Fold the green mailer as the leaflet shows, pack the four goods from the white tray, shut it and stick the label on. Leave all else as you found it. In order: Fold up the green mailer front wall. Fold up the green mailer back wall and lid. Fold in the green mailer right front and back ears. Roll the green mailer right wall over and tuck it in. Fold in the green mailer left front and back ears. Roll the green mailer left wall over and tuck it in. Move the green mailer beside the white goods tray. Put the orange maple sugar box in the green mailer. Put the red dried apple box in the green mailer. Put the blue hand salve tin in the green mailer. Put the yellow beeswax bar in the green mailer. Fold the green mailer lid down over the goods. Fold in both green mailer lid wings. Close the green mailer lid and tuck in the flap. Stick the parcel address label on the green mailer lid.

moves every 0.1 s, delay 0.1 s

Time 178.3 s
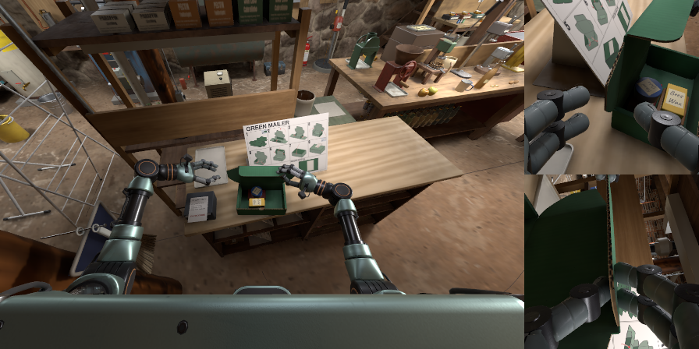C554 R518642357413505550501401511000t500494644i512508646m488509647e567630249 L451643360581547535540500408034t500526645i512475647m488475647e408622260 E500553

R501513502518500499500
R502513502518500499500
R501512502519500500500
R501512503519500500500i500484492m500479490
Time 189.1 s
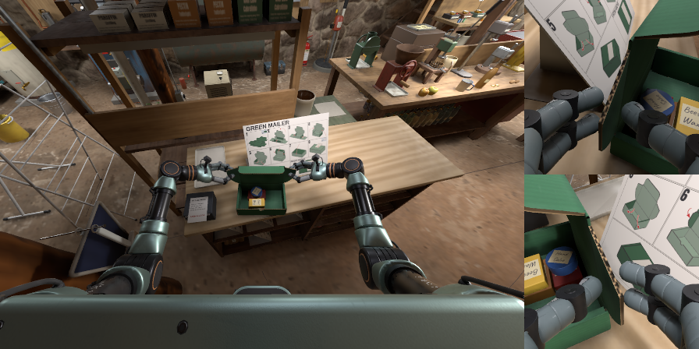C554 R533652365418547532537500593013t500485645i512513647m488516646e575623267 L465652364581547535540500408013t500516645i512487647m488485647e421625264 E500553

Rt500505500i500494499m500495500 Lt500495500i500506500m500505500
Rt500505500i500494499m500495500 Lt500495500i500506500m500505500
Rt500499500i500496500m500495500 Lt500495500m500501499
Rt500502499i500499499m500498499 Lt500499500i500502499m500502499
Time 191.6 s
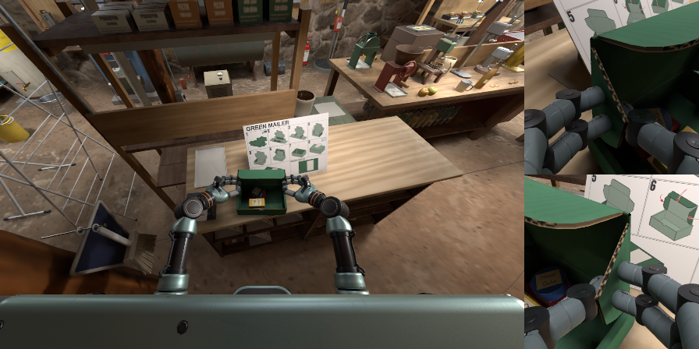C554 R524653353447540575580494559002t500492645i512514648m488507645e556632232 L473653353553540575580506440003t500508645i512485648m488492647e440632232 E500553

R487516487509500500500 L513516487509500500500
R490520486511498500500t500511494i500479493m500491496 L511521485510503500500
R492524486511497500500 L509524485511504501500
R494524488509496499500 L507525487509504501500
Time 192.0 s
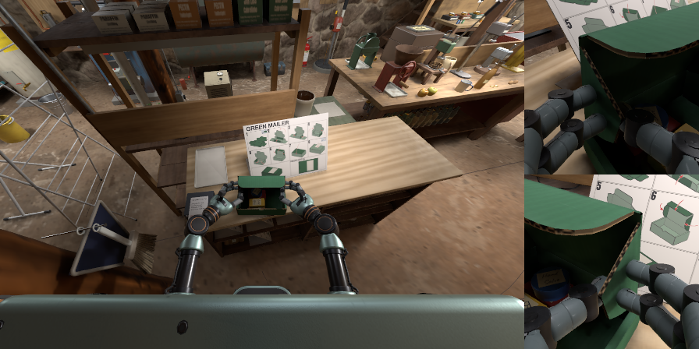C554 R523658348451526583583485554004t500493645i512519649m488511647e550631222 L475658348550526583582516445005t500507645i512480650m488489647e446631222 E500553

R495524490508496499500 L505524490508504501500
R495523493507496499500 L505523492506504501500
R496523494505497499500 L504522494505503501500
R497520496503497499500 L503520496503503501500
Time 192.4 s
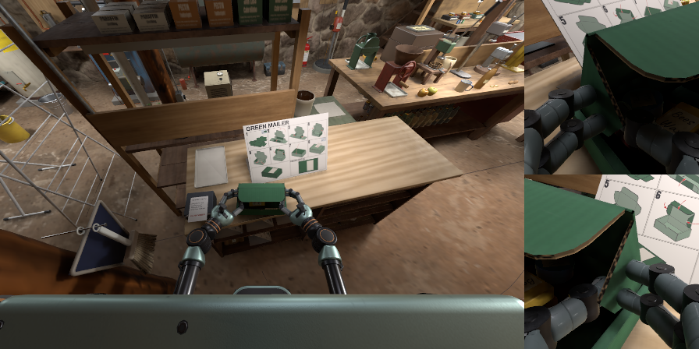C554 R523664344451516585583478552004t500493644i512519649m488511647e551630219 L474665344550516585582522447005t500507645i512481650m488489647e444630219 E500553

R497516498 L503516498
R496510500 L503510500
hold
R496504501
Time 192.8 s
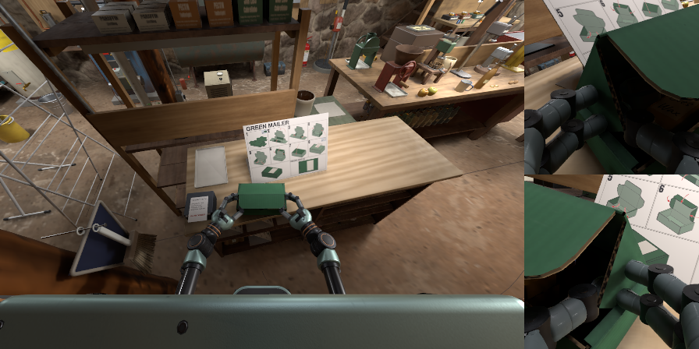C554 R523670342450512586582476551004t500493644i512518649m488511646e552630219 L474670342550513585582525448004t500507645i512482650m488490647e443630220 E500553

hold
Rt500505498i500489497m500495498 Lt500495498i500511497m500506498
Rt500500501i500499500m500499500 Lt500499500i500501500m500501500
Rt500498500i500501500m500502500 L504503501t500502500i500499500m500498500
R497502501499498500500t500497500i500502500m500503500 L504503501499502500500t500503500i500498500m500497500
Rt500496499i500503499m500504499 Lt500504499i500497499m500497499
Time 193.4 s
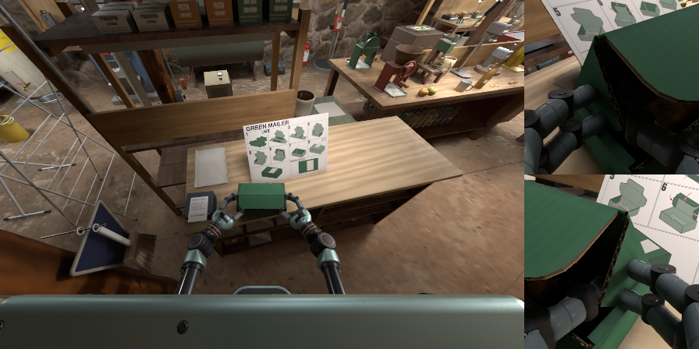C554 R523670342449513585582476552008t500492645i512520649m488513647e552630219 L474670342551513585581524447008t500508645i512479650m488487647e443630220 E500553

Rt500491500i500505499m500508500 Lt500509500i500496498m500493499
Rt500489501i500504498m500510500 Lt500511500i500496497m500489499
Rt500491501i500502497m500510500 Lt500509501i500499497m500489500
Ri500499498m500508500 Li500502497m500490500
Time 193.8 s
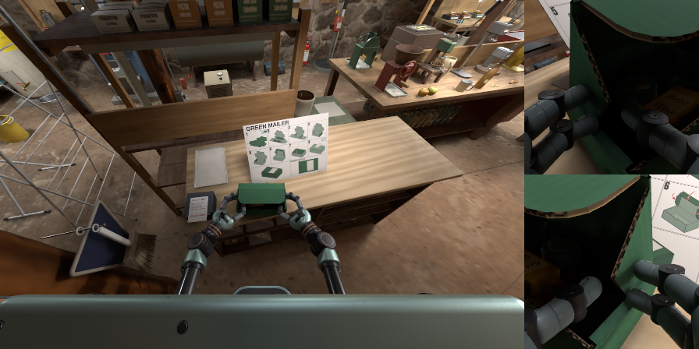C554 R522670341449513585581476553024t500482645i512526648m488521646e552630219 L475670342552514584581524446024t500518645i512474648m488480646e443630220 E500553

Rt500497500i500497499m500500501 Lt500503501i500504498m500495501
Rm500497500 Lt500503500i500500499m500502500
Rt500504499m500498499 Lt500497499i500502500m500502500
Rt500507498i500496499m500497498 Lt500494498i500504499m500504499
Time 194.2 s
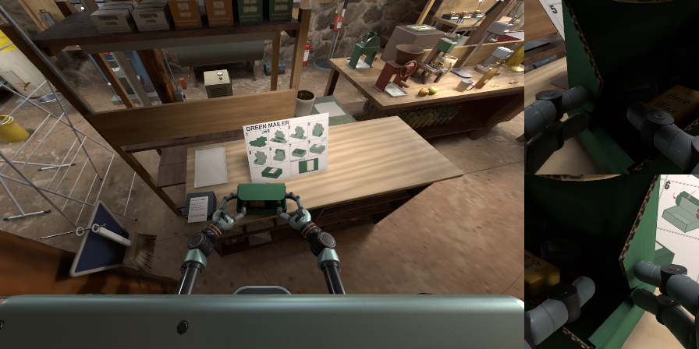C554 R522670341449514585581476553029t500478645i512525647m488523647e552630219 L475671342552514584581524446029t500521645i512475646m488475646e443630220 E500553

Li500504500
R503496497t500504499i500496499m500498500 L497496497
R509490492t500494501i500496500m500500501 L491490492t500498500m500502500
R515487489t500493502 L484486489t500498500i500504499
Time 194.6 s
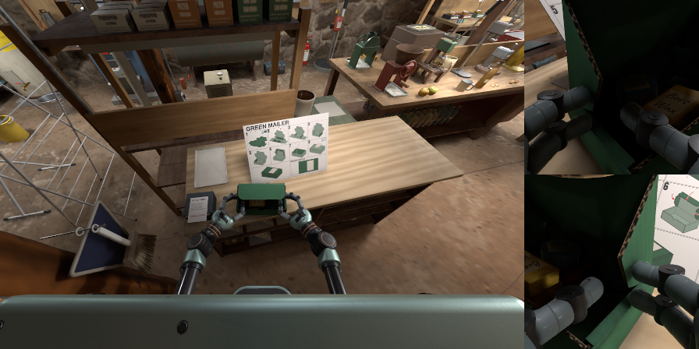C554 R523669341448514585581476553020t500485644i512522646m488521645e553630218 L474670341552514584581524446021t500515644i512477646m488477646e443630219 E500553

R520487489m500500501 L480486489t500507502i500502501m500501501
R523488491 L478487491i500501501
R523489493 L478489494
R518491496 L482491495
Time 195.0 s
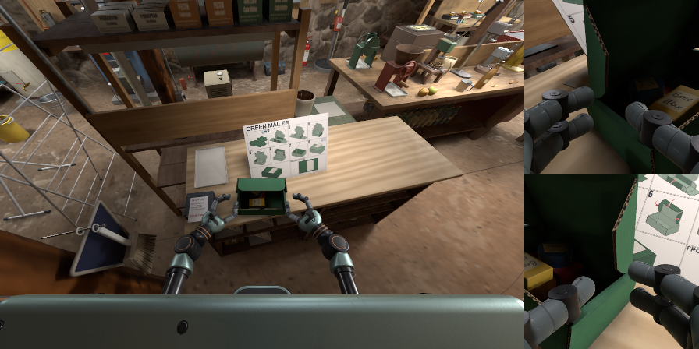C554 R530665338448514585581476553025t500478645i512521646m488521647e560629214 L467665338552514584581524446024t500519645i512479647m488478646e436629214 E500553

R509496498i500501500 L491495498
L497498499
hold
L500500499
R500499499
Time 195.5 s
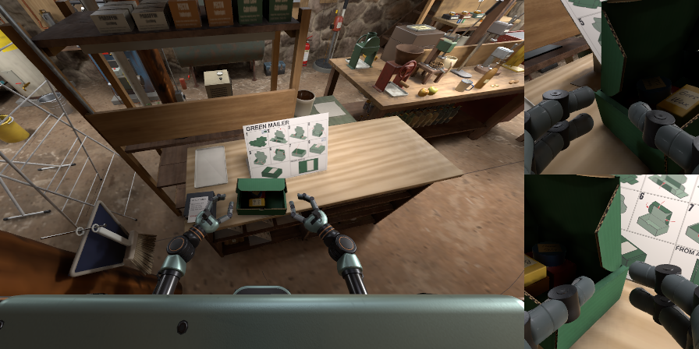C554 R535663336448514585581476553026t500478646i512521646m488521647e565628212 L462663336552514584581524446026t500522646i512479647m488478646e430628212 E500553

hold
L500500500
hold
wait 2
R500492502495495500500t500491500i500508500m500508500 L500492502495505500500t500508500i500492500m500492500
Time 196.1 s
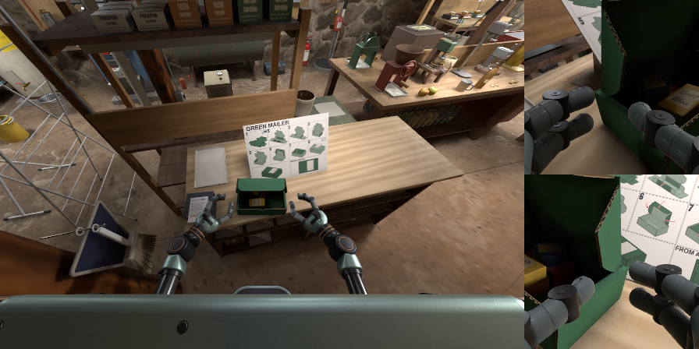C554 R535663336449514585581476553026t500478646i512521646m488521647e565628212 L462663337552514584581524446026t500522646i512479647m488478646e430628213 E500553

R501485505489491499500t500483500i500517500m500517500 L500485504489509500500t500517500i500484500m500484500
R502481507486488499500t500478500i500522500m500523500 L499481507486512501500t500523500i500477500m500478500
R502482507485488499500m500517500 L498482507485512501500
R502480508484488499500 L498480507484512501500
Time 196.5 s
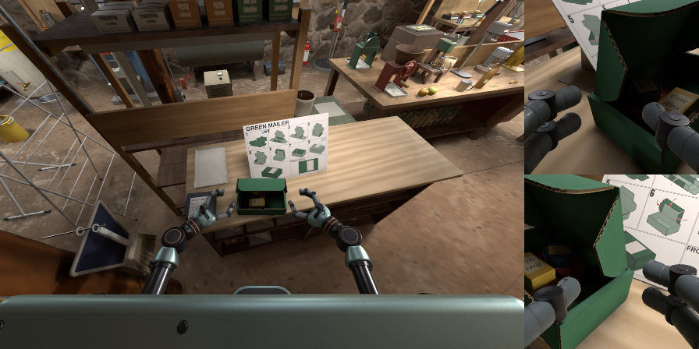C554 R535659338442522578576481562047t500467646i512532647m488531647e571629216 L462660338559522578576519437047t500533646i512469647m488469647e424628216 E500553

R501480508484488499500t500496500 L498480507484512501500
R501480507484488499500 L499480507484512501500
R502481506484488499500 L499481507484512501500
R502481507485487499500 L498481507484512501500
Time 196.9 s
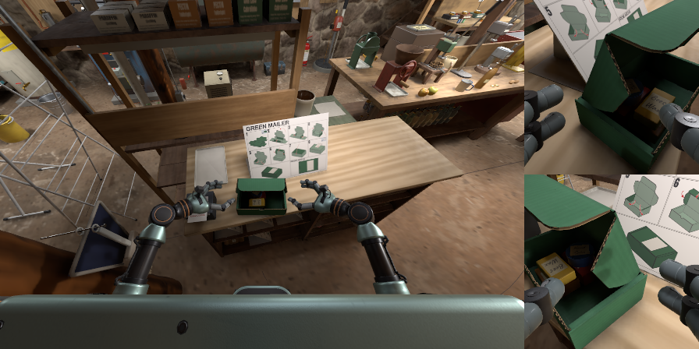C554 R535652340430538560564496577073t500454646i512544646m488544647e581628228 L462652340571538560563504423073t500546646i512455647m488456647e414628228 E500553

R502480507485487499500 L498480507485512500500
R501480507484487499500 L499480507485512500500
R500481507484488499500 L500480506485512501500
R500481507485488500500 L500481506485512501500
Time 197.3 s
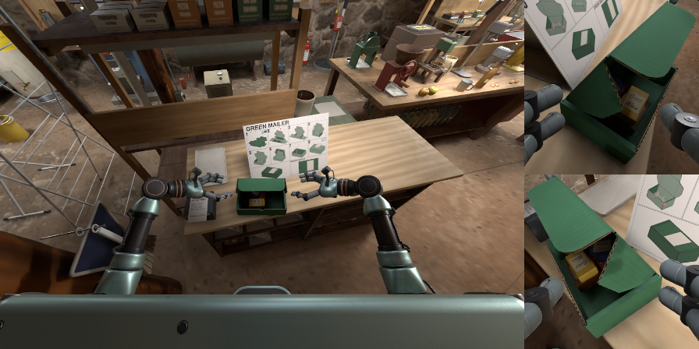C554 R536645343422550537549513586073t500454646i512544646m488545647e585627245 L462645343578550537549486414074t500546646i512455647m488456647e410626245 E500553

R501481507485488500500 L499481507485512501500
R501481507485487499500 L500481507484513500500
R500482507486488499500 L501481507485512500500
R491486505490491499500 L509487505490509501500
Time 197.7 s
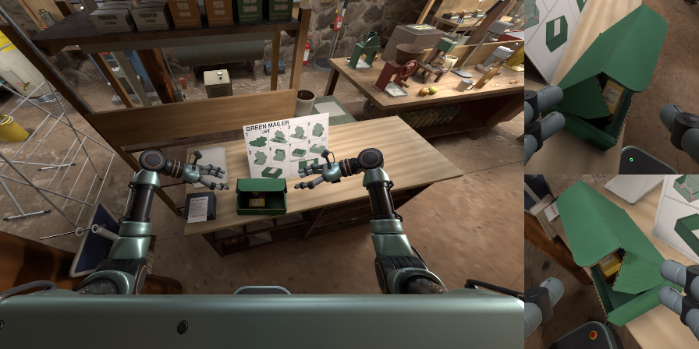C554 R536637345418556511534533588073t500454646i512544646m488545647e583622264 L461637345582557511535468412074t500546646i512455647m488456647e413623264 E500553

R480494503 L519495503496504501500
R474499501 L526499501
R473500500 L527500500
R474502501 L526502501
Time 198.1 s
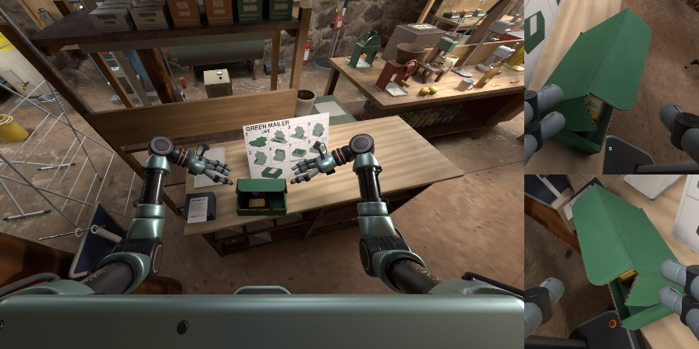C554 R530634347418557496526543587073t500454646i512544646m488545647e574620272 L468634347582557496526457414074t500546646i512455647m488456647e422621272 E500553

R473504502 L526504503
R473507502 L526507504
R475508501 L525508502
R483510497501500500500 L517510497501500500500
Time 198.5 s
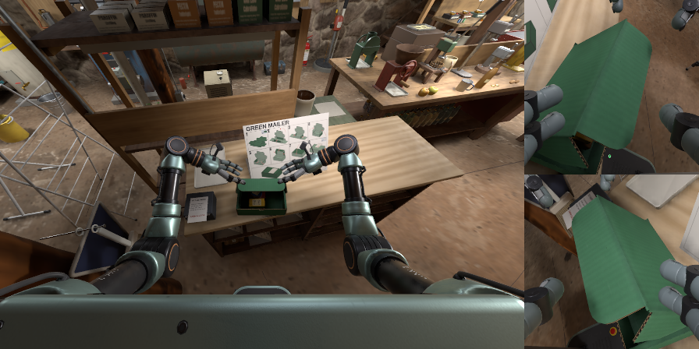C554 R520635349418557496526543587073t500454646i512544646m488545647e565622274 L478635349582557496526457413074t500546646i512455647m488456647e431622274 E500553

R493512492502500500500 L507512492502500500500
R499513489503500500500 L501513489503500500500
R501512489504500500500 L500513488504500500500
R501513487508500500500 L499514486509500500500
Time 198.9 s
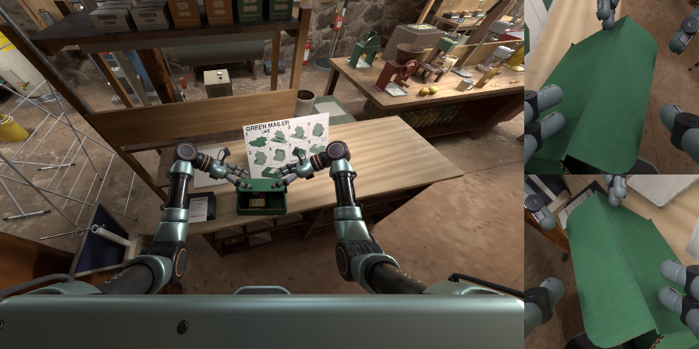C554 R514640347418557497526541587073t500454646i512544646m488545647e561624270 L483640347582557497526458413074t500546646i512455647m488455647e435624270 E500553

R501515484514500500500 L500516483513499500500
R500510486512500500500 L500510487512499500500
hold
L500500498
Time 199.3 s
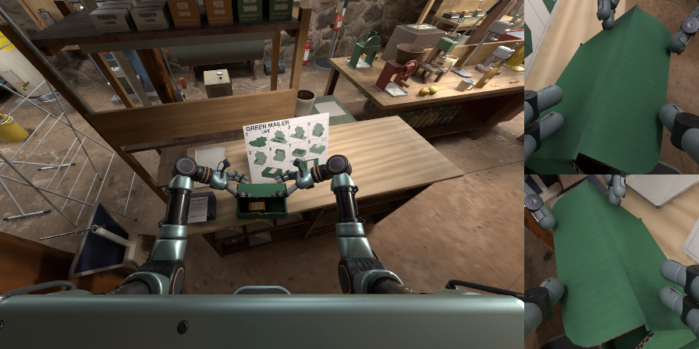C554 R514646342418557506526527593074t500454646i512544646m488545647e561628260 L483646342582557506526473407074t500546646i512455647m488455646e435628260 E500553

hold
hold
hold
L500498498
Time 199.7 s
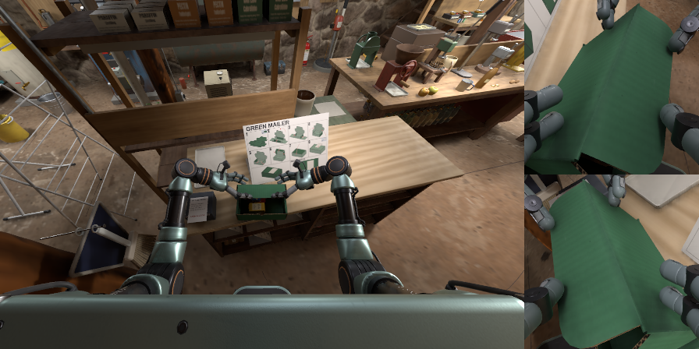C554 R514646342418557506526527593074t500454646i512544646m488545647e561628260 L483647342582557507526473407075t500547646i512455647m488455647e435628259 E500553

L500498498
R500499498 L500498498
hold
hold
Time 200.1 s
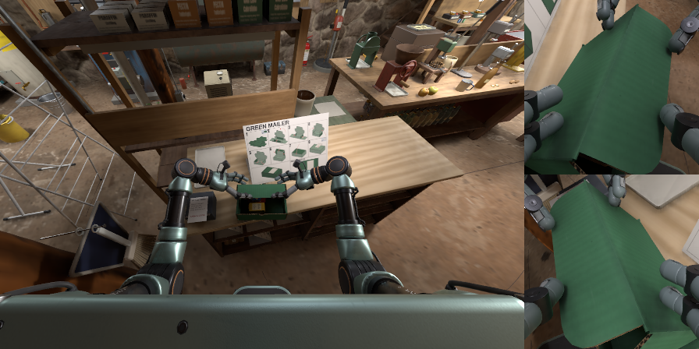C554 R514646342418557506526527593074t500454646i512544646m488545647e561628260 L483646342582557507526474407075t500547646i512455647m488455647e435628259 E500553

R509494502502499500500t500502500i500497500m500498500 L490495501501502500500t500498500i500502500
R520490504503497500500t500510500i500489500m500489500 L479491503502503500500t500489500i500510500
R529492504504495500500t500512500i500488500m500488500 L471491504504505500500t500488500i500512500
R532496503505493501500t500511500i500488500m500488500 L469496502506507500500t500489500i500512500
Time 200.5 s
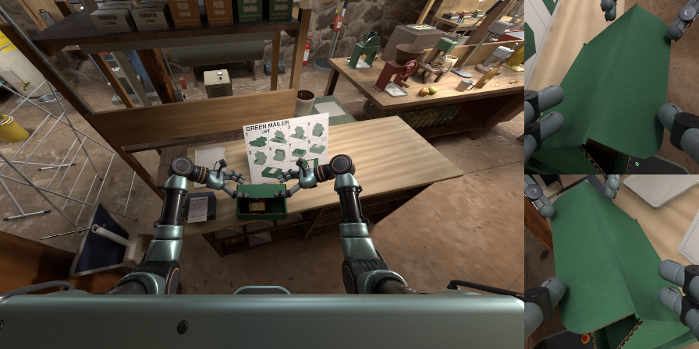C554 R518644343418557506524525594068t500457646i512541646m488542647e565627261 L479645342582557506524475406070t500544646i512458647m488455647e431628261 E500553

R528502502508490501500t500511500i500490500m500489500 L473501501508510500500t500489500i500512500
R519506502510488501500t500504499i500497500m500497499 L481506501510512500500t500495499i500503499m500507500
R508509502510488500500t500503500i500498500m500497500 L491508502510512499500t500497500i500503500m500503500
R502508503510488500500t500504499i500498499m500497499 L498508503510511499500t500497500i500503500m500511500
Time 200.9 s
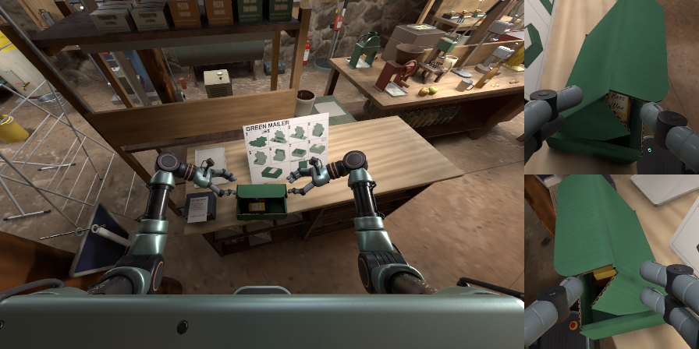C554 R529645344417556501511515598042t500470646i512529647m488529647e574624265 L469645343582557501511485402050t500530646i512471647m488456647e421625264 E500553

R499507504510488500500t500509498i500494499m500493499 L502508503509511500500m500512500
R499507504510488501500t500501500i500499500m500499500 L502507503509511500500m500512500
R499507504509489501500t500505499i500496500m500496500 L502506504509511500500t500497500i500502500m500501500
R498506504509489500500t500498501i500500501m500501501 L501507503510511500500t500493498i500506498m500502499
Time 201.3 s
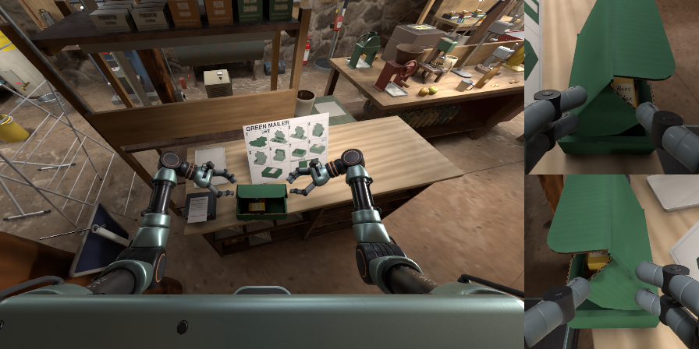C554 R529648346417556494494501600033t500475644i512526646m488525646e573622269 L468649345583556495495498400040t500527646i512474647m488468647e423623268 E500553

R498506503509489500500t500498501 L501507503510511500500t500499500i500501500m500501500
R499506503510489500500 L502507504509511500500t500502500i500499500m500506500
R499507504509489500500 L502506504509511500500
R498506504509489500500 L502506503509510500500
